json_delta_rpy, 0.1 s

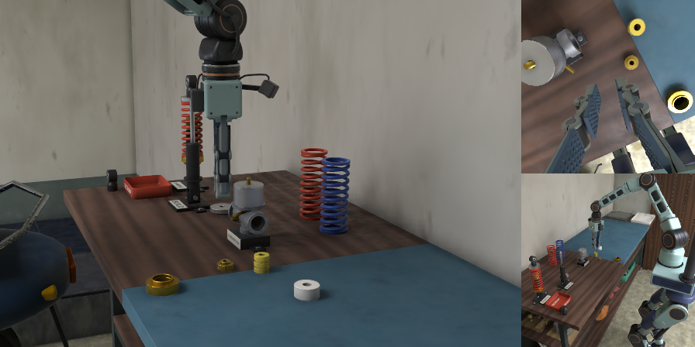R 552 -68 138, 1 0 -100, -24 -97 -1, 23. Base. Camera 173 -1177 441, 37 90 -24, 93 -37 1

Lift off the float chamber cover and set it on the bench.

{"arm": {"position": {"x": 14.8, "y": 13.1, "z": 8.1}, "rotation": {"roll": 0.0, "pitch": -0.1, "yaw": -1.0}, "grip": 0.41}}
